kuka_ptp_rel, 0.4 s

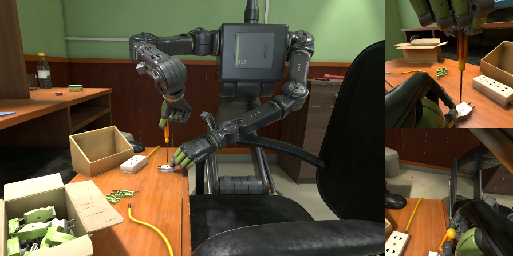R joints 79 47 -96 74 109 -113 -118, 390 -352 155, -19 -29 -94, -89 45 4, 7, tips 16 28 106, 19 55 108, 7 44 65, -10 42 58, -22 41 52. L joints 47 -16 -96 48 -14 -6 111, 405 -331 28, -14 -67 -73, -80 51 -31, 0, tips 18 -37 120, 19 -49 124, 6 -45 63, -10 -43 56, -22 -42 51. Torso joints 270. Camera 1155 -299 342, -97 4 -24, 4 100 1

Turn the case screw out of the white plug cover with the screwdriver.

R: PTP_REL {A1 -2.25, A2 9.43, A3 4.12, A4 -1.32, A5 13.91, A6 15.58, A7 29.75}
R: GRIP(3.5)
R: SET_thumb({thumb_x 0.7, thumb_y 1.1, thumb_z -0.2})
L: PTP_REL {A1 0.60, A2 0.31, A3 -0.55, A4 0.97, A5 0.61, A6 -0.62, A7 0.26}
SET_torso({t1 -3.0})
